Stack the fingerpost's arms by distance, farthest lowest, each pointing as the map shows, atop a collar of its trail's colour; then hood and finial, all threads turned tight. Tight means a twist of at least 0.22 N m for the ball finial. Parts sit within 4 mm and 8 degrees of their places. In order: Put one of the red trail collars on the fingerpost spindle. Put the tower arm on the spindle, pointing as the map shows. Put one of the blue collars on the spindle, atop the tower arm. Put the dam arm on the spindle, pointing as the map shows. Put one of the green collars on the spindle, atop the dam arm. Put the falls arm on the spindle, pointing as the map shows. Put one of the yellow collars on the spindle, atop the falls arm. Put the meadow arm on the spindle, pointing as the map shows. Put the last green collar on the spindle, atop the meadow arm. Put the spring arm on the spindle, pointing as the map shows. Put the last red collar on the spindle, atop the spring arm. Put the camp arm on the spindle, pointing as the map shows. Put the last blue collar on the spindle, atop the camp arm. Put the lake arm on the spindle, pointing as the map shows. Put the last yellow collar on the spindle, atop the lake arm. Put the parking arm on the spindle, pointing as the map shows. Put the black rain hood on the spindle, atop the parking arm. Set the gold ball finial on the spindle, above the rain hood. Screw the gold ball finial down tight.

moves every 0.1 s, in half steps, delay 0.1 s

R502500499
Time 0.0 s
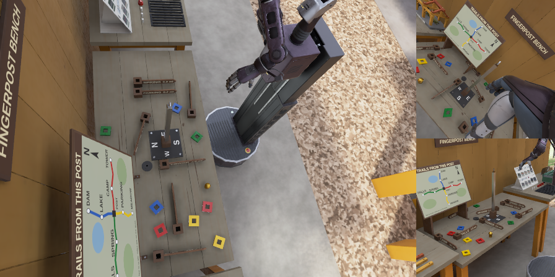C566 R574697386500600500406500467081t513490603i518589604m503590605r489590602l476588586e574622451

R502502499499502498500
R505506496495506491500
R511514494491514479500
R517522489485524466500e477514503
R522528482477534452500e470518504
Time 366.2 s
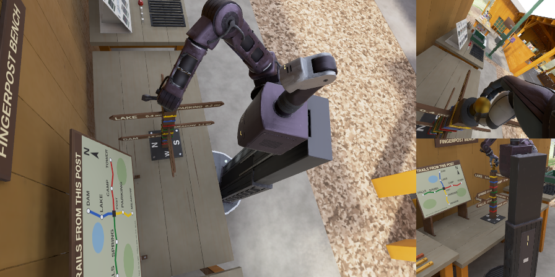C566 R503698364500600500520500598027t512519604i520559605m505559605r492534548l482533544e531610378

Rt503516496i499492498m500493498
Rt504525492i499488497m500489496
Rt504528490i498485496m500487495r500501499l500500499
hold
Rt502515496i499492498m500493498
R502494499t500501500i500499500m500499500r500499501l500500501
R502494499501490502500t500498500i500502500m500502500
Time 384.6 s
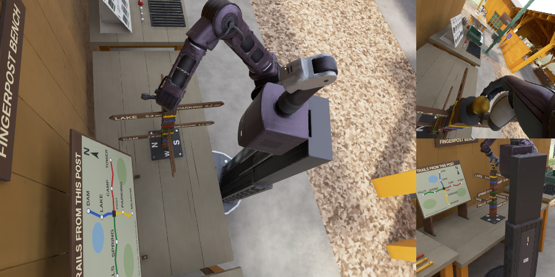C566 R504698364500600500523500597026t505520603i520560605m506558605r492535548l482534543e531611378

R499498498500462500500t507491501i500507500m500509500r499499503l500499503
R502500499500436500500t507494501i500502500m499507500r499499506
R503498497500418500500t505506501i500495500m499496501r500500505l501499505
R503498497500422500500t502507501i500495500m499496501
R503498497500440500500t501506500i500495500m500496500
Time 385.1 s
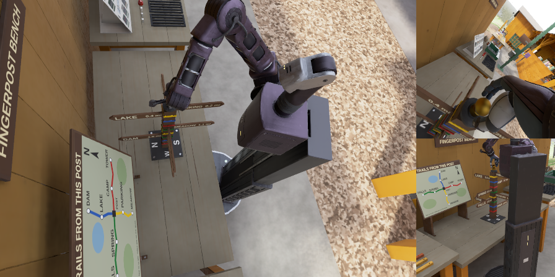C566 R503698364500600500482500598042t512512604i520566605m506567605r492533553l482533547e534607380

R502500499500466500500t500505500i500495500m500494500r500500501
Rt500500499i500495500
Ri500497500m500495500
R500500497500500500500t500502500i500499500m500499500
Rt501519496i499492498m500493497r500500499l500500499
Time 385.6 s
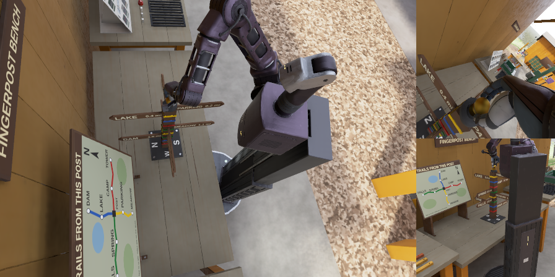C566 R503698364500600500456500590030t513516604i520560606m505559606r492534556l482533550e536606383

R502500496500502500500t503535487i498483495m499485494r500500497l500500498
R500500497500512500500t506545476i498476491m499478489e500498487
R500498497500526500500l501500498
R502496499501544502500t506544476i497476490m499477489r500500498l501500498
R499496498500556500500i494477491r500500498
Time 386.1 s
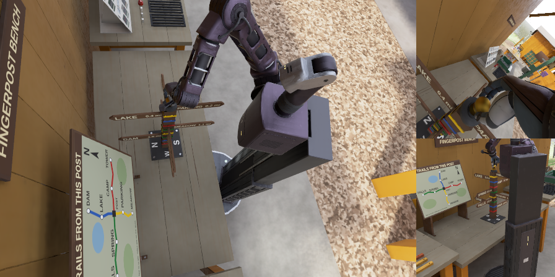C566 R503699364500600500467500594024t512521604i523557605m507558605r492534553l483533548e536606381

R500496500500564500500t509543475r500500498l500500498
R503496500500564500500
R507496499500554500500t516543476r500500498l500500498
R509494498500542500500t520543476r500500498
R509494498500526500500
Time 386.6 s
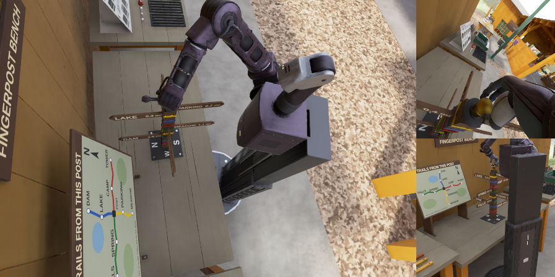C566 R502699364499600500515500599021t500523602i520555605m501557605r492533550l482533545e532610378

Rt523542475i497479491r500501498l500501499
hold
Rt524543474
R509494498
Rt516526491i497487496m503487495
Rt501503500i499499500m500499500
R507492499t499498500i500502500m499502500
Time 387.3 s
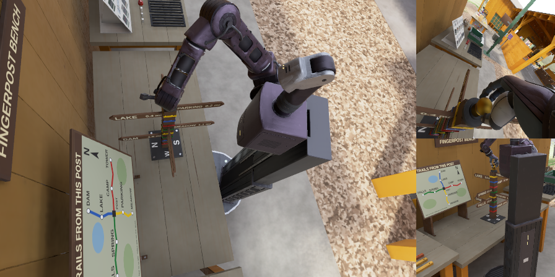C566 R502699364499600500522500598021t501523603i521555605m501558605r492534548l482534544e531611378

R507492499t500496500i499504500m498503500
R503488497t502490500i500508500m499509500r500500502l500500501
R502482496t508477500i499522499m502521500r500500503l500498502
R500474497t509482501i499520499m503516500l500499504e515484496
R502466499500498500500t508490501i499511500m504509500r500499505e523476494
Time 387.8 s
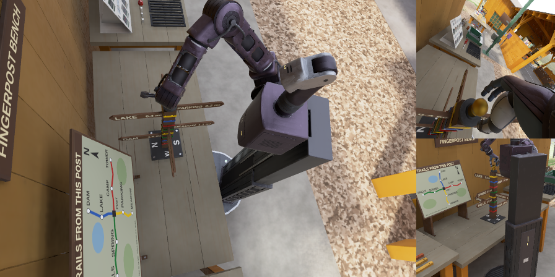C566 R503696364500600500523500597052t505507604i521571606m501572606r492534550l482533545e532610378

R500462500498494501500t505499501m503501500l500500502e527472496
R501464502497486505500t503501501m502500500l500500501e532470505
R499468506493478508500t502501500i500498500l500500501e535470518
R498466507490472510500m501500500r499501501l500500502
R496468514488468510500t501500500
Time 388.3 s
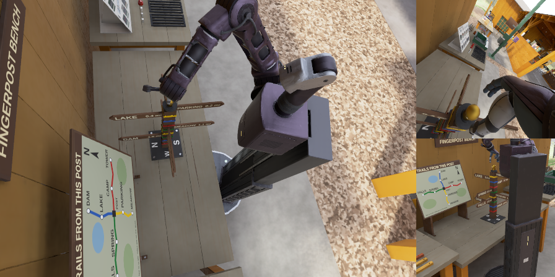C566 R502687365496600496512504599062t512502605i520577606m504577606r492533554l482533548e539603379

R492476525491468508500
R484488541494466505500r500500501e518500570
R475502559498464501500
R468514578502462499500
R464526589506466498500
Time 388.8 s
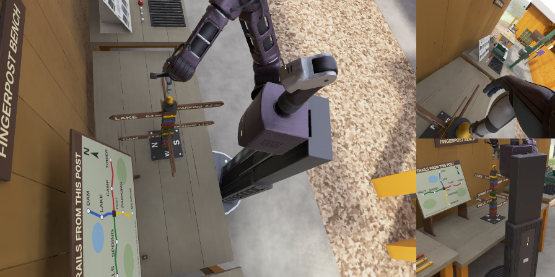C566 R498684375494599488481511598062t512502605i520576605m505577606r492534556l482533550e545600395

R463532594510468497500
R466536592513470497500e496538565
R468534585513474497500e497546569
R473530571510480500500e498548564
R478524559510484500500e502544553
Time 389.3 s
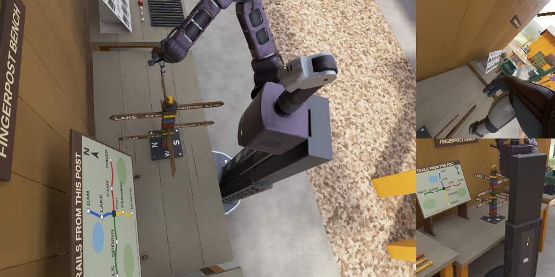C566 R489692399500600495456504590062t512502605i520576605m505577606r492534556l482533550e545609413

R486516543508488501500e503532539
R490510526506492501500e505520525
R494506515503494500500e503512516
R498504507e502508509
hold
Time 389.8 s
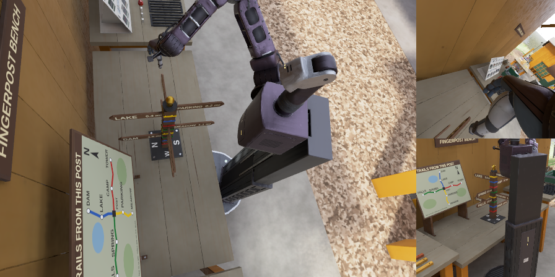C566 R486696408500600500448500585062t512502605i520576605m505577606r492534556l482533550e546617422

hold
R500498497
hold
hold
hold
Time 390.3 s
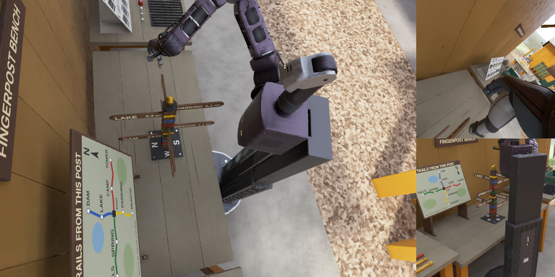C566 R485696408500600500448500585062t512502605i520576605m505577606r492534556l482533550e546617422

hold
hold
hold
hold
hold
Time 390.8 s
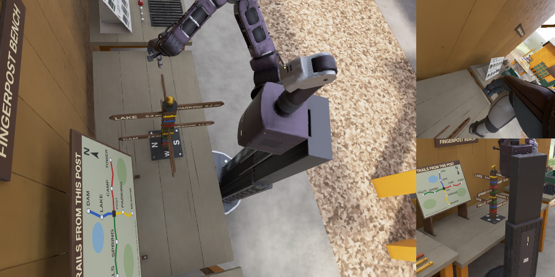C566 R485696408500600500448500585062t512502605i520576605m505577606r492534556l482533550e546617422

done
